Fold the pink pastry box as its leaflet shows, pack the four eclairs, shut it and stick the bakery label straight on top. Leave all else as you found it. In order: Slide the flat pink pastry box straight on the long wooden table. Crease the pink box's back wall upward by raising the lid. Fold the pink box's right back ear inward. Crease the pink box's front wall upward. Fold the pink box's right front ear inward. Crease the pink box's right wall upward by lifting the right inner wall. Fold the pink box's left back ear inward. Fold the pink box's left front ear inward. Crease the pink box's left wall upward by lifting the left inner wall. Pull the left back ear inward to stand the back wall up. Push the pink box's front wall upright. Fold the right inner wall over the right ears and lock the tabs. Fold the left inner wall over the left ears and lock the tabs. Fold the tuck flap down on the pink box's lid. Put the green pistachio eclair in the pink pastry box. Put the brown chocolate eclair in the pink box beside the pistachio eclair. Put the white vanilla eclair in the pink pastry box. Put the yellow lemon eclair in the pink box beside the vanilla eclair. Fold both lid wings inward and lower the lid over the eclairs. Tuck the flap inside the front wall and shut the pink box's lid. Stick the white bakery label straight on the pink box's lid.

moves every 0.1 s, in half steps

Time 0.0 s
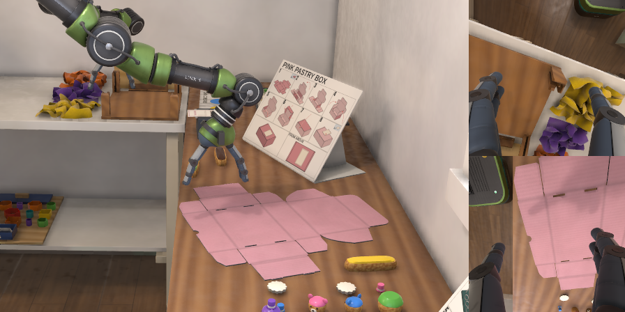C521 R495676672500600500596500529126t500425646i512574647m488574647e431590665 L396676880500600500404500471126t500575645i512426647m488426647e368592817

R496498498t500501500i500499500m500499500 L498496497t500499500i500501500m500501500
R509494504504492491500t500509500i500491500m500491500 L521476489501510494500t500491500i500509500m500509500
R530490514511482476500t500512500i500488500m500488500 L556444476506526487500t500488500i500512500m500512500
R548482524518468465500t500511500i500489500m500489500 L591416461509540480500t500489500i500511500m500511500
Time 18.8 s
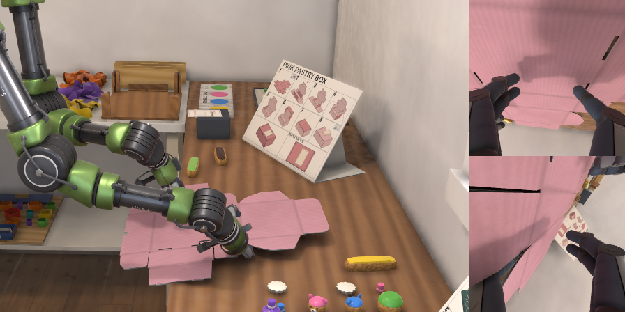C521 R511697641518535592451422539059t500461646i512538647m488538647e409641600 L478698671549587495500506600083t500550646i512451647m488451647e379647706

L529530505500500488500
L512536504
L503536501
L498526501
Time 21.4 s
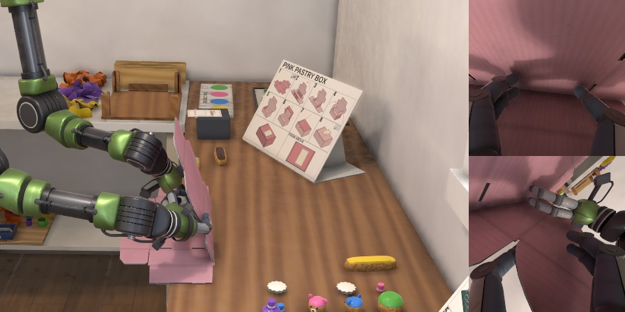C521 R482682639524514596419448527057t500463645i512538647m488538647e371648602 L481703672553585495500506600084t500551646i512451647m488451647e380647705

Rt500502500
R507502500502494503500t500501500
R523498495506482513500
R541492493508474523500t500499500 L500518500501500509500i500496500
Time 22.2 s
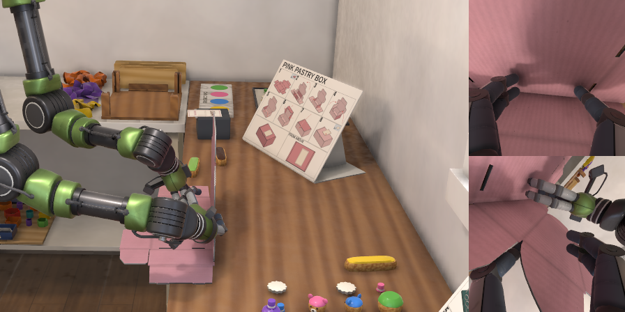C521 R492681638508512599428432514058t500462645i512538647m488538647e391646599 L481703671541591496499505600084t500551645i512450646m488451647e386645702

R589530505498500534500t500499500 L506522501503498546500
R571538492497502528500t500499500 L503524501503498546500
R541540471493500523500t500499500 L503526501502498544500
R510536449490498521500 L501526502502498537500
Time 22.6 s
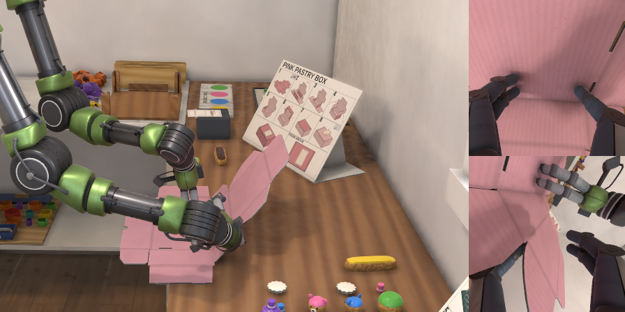C521 R504686637506514599440421514059t500461645i512538647m488538647e408641597 L483703671518598498498502600084t500551645i512450646m488451647e398642697

R492534436489496519500
R485532431487496518500 L494524502500498512500t500499501
R483532433487496518500
R486526445491496515500
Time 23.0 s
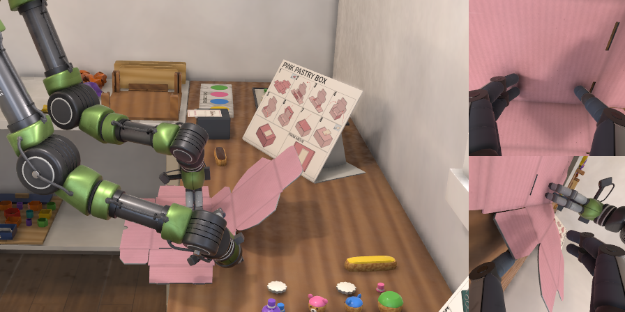C521 R502692627502520598448416518059t500461645i512538647m488538647e412639593 L483703671508600499498501600084t500551645i512450646m488451647e403640695

R492516465
hold
R500502496498500501500 Li500496502
hold
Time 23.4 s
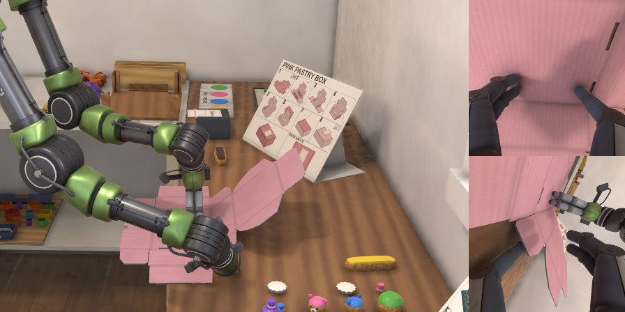C521 R501694622500522598452415519059t500461645i512538647m488538647e414638591 L483703671508600499498501600084t500551646i512450646m488451647e403640695

hold
L492524503t500498500
hold
R499500503
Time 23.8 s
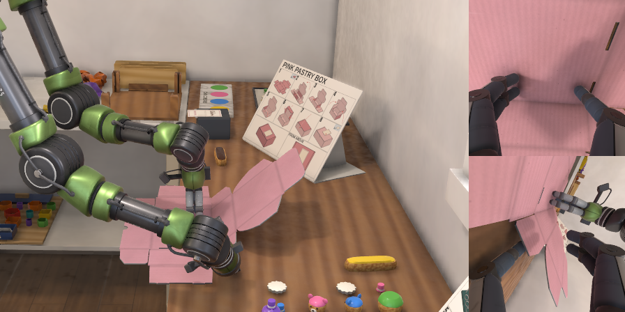C521 R501694622500522597452415520059t500461645i512538647m488538647e414638591 L483703671508600498498502600084t500551645i512450647m488451647e403640695

R500500504
hold
R502500503 Lt500498501
hold
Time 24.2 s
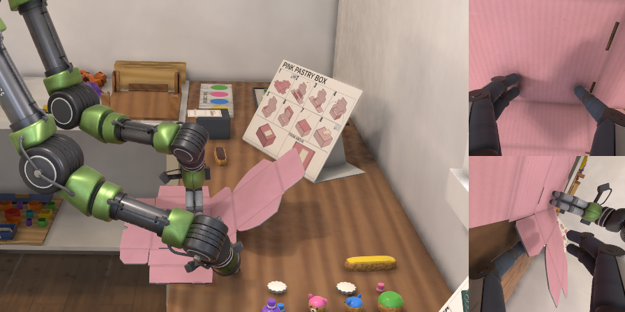C521 R501694622500522597452415520059t500461645i512538647m488538647e414638592 L483703671508600498498502600084t500551645i512450647m488451647e403640695

Li500495501
hold
R498500501498502501500
R491490504495510508500
R481480507493522514500 Li500495500
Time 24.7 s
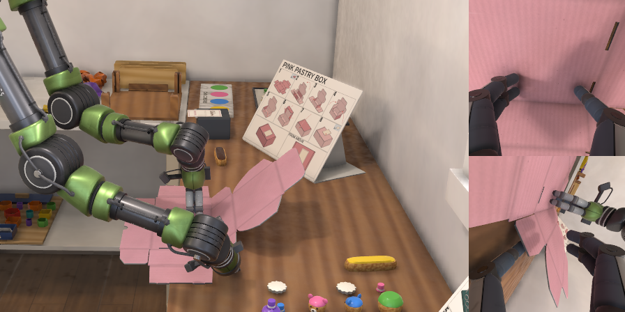C521 R501694622501523597453414521059t500461645i512538647m488538647e413638592 L483703671508600498498502600084t500551645i512450647m488451647e403640695

R474470512490532518500
R469466515490538521500
R471464521488538522500
R474464526488538522500
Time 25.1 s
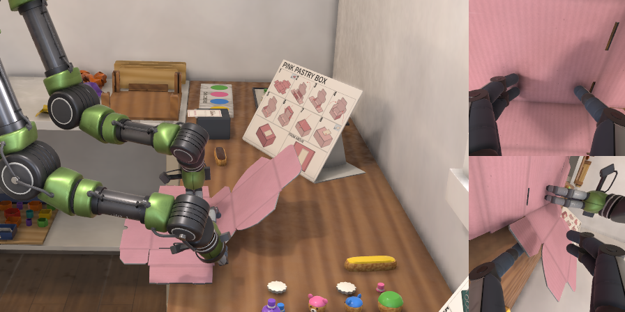C521 R497689624517530594467412534060t500460645i512538647m488538647e399644596 L483703671508600499498501600084t500551645i512450646m488451647e403640695

R478466533486538523500
R484470539486538523500
R490474547487536525500t500502500
R496478553488536526500
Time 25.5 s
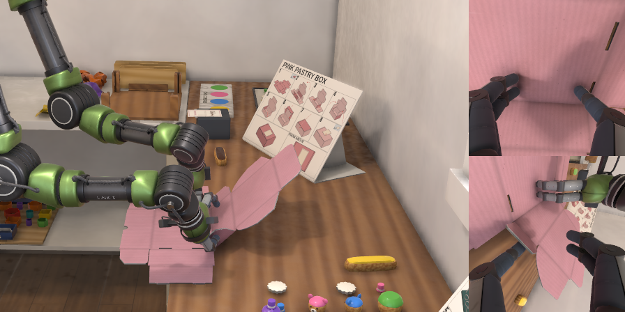C521 R494685629531540586487412546060t500460645i512538647m488538647e389646600 L483703671508600499498501600084t500551645i512450646m488451647e403640695

R502482558488536526500
R508490564491536527500
R516500570494532528500t500502500
R526512574497528525500 Li500495501
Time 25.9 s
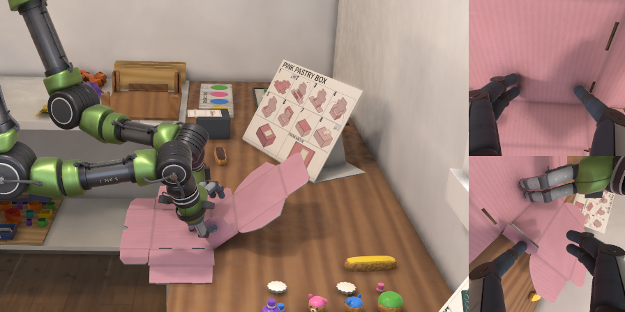C521 R495683639540550577510414551059t500461645i512538647m488538647e389646602 L483703671508600499498501600084t500551645i512450646m488451647e403640695

R534526571497522521500
R537536564496518517500
R529530545498512511500
R516520525
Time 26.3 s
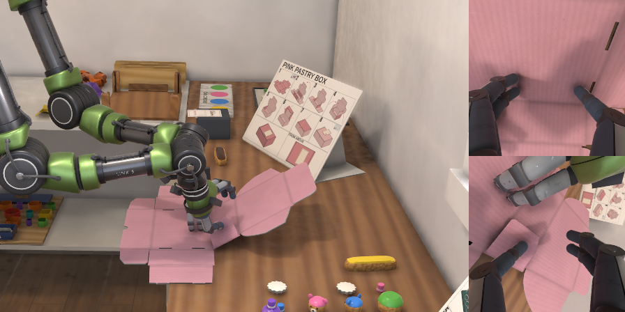C521 R501688649543556571524417550058t500462645i512538647m488538647e396645605 L483703671508600499498501600084t500551645i512450646m488451647e403640695

Li500496502
Rt500500501
Rt500499501
R499498498t500503500i500497500m500497500
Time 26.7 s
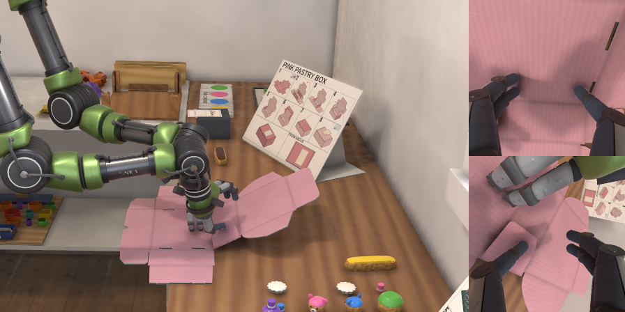C521 R501688650543556571526417550058t500462646i512538647m488538647e397644606 L483703671508600498498502600084t500551646i512450647m488451647e403640695

R489476483504506500500i500498500m500498500
R476450466509514499500t500511498i500492499m500492499
R466430451513520499500t500518496i500486498m500486498
R456424445513524499500t500518495i500486497m500486497
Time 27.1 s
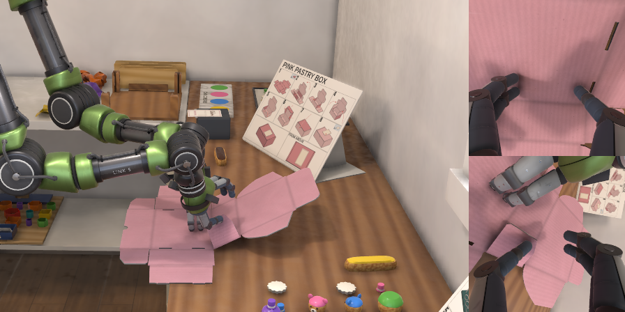C521 R499683646548554570528416546042t500472644i512531646m488531646e392646604 L483703671508600498498502600084t500551646i512450647m488451647e403640695

R433446450514524496500t500517495i500485497m500485497 Lt500499501
R405476459513522491500t500492503i500502502m500502502 Li500496500
R381504467516520488500
R370516472516520485500 Li500495500
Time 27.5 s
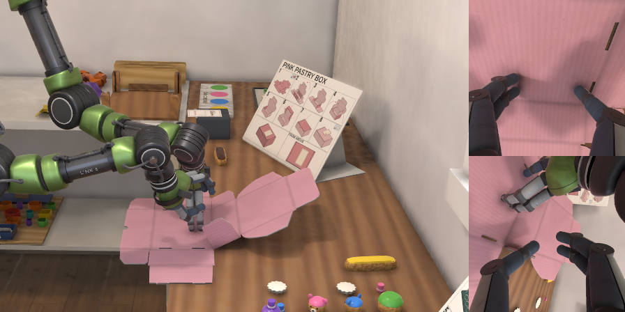C521 R486676639558546567530411535030t500476644i512524646m488524646e374648602 L483703671508600499498502600084t500551646i512450647m488451647e403640695

R368518473516520485500
R368520475515520486500
R372528485515518486500 Lt500499500
R373540498515514486500
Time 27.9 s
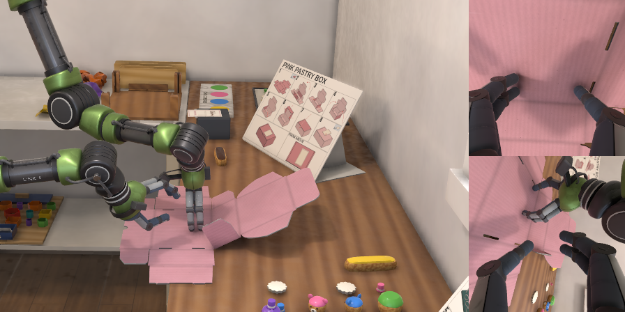C521 R465679634568536563526407525039t500471646i512527647m488527647e346644601 L483703671508600499498501600084t500551646i512450646m488451647e403639694

R375550509515510483500
R377556515515510483500
R378560517514510484500
R382558516514508484500
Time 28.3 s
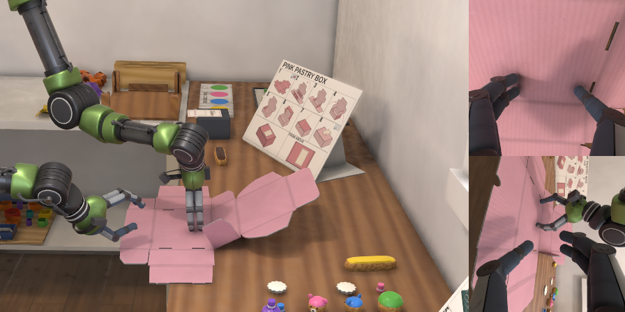C521 R446687636575524562519403515039t500471646i512527647m488527647e325634598 L483703671508600499498502600084t500551645i512450646m488451647e403640695

R412544511510506489500
Li500496501
R482508502
hold
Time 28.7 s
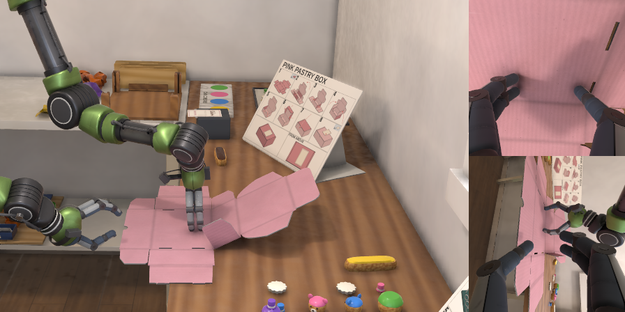C521 R434692638578518561514402511039t500471646i512527647m488527647e317629592 L483703671508600498498502600084t500551645i512450646m488451647e403640695

hold
Lt500499501
R499512506501500497500
R494538516504504495500 L492528503
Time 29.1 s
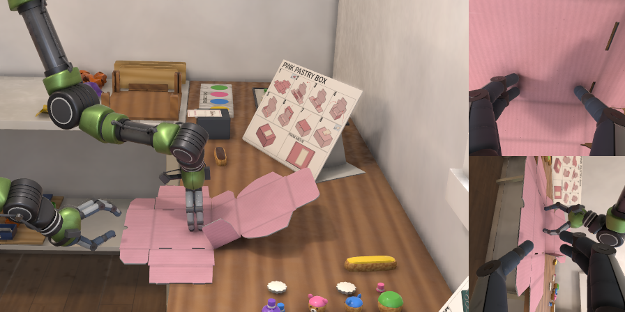C521 R434693638578517561513401511039t500471646i512527647m488527647e317629591 L483703671508600499498502600084t500551646i512450646m488451647e403640695

R489562524505506492500
R485576529506506491500
R489572528506506491500
R506558525
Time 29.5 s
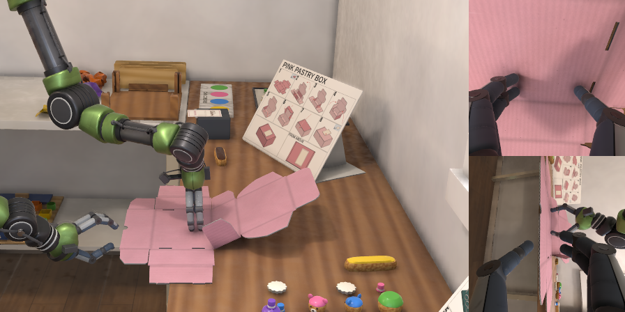C521 R432704642580511558509401507039t500471646i512527647m488527647e326631578 L483703671508600499498501600084t500551646i512450646m488451647e403639695

R526538522503500498500 L492530503
R541520516
R549506514498496501500
R552496512498494501500
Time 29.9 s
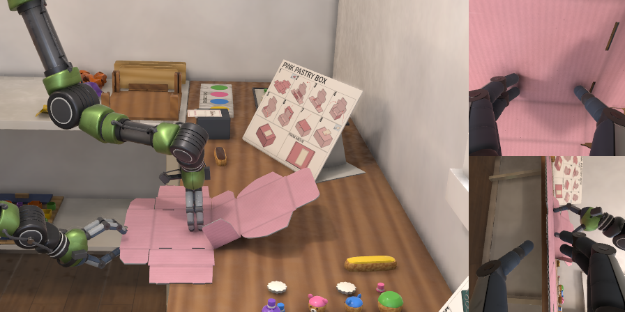C521 R438708645580510559508401506039t500471646i512527647m488527647e331635580 L483703671508600499498501600084t500551646i512450646m488451647e404639695

R547484510498494504500
R528460511495496508500
R515438512491498515500
R512426516484498520500
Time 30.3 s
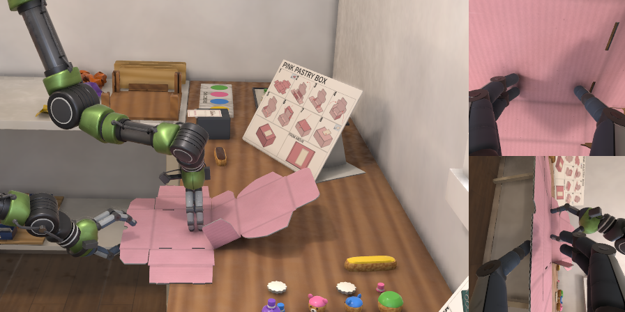C521 R442701647578516561513401510040t500470646i512527647m488527647e331636584 L483703671508600499498501600084t500551646i512450646m488451647e404639694

R525424520482500524500
R541428524481500522500
R557434525482502524500t500505499
R569446527482500524500t500508499
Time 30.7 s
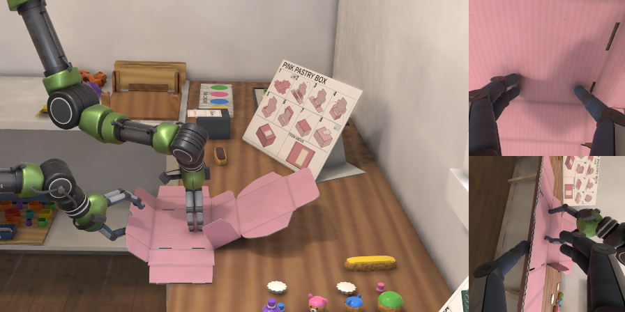C521 R447691649574533558526406520044t500466646i512527647m488527647e334637583 L483703671508600499498501600084t500551646i512450646m488451647e404639695

R581460526480500525500t500509499
R587474525478500526500t500509499
R592488522477500527500t500508499 Li500495502
R591506520478500528500t500508499
